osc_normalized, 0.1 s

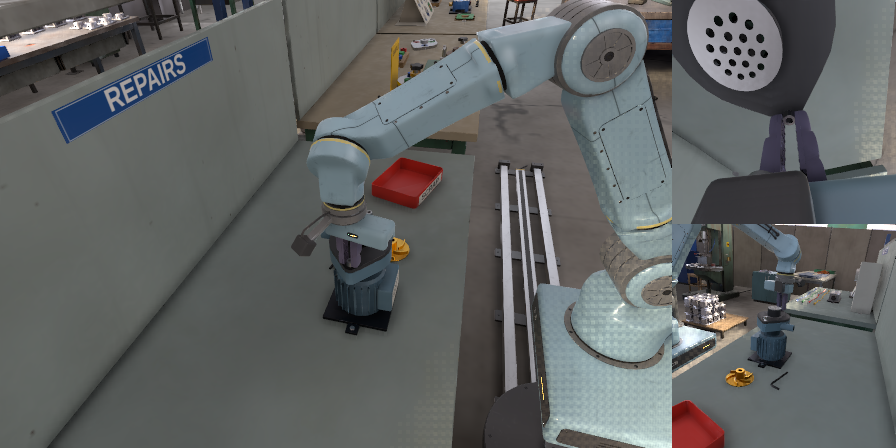R 546 138 185, 0 1 -100, -98 21 0, 11. Camera 388 629 648, 26 -75 -61, -96 -29 -6

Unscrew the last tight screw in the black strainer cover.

[0.001, 0.007, 0.000, 0.000, 0.000, 0.328, 0.78]
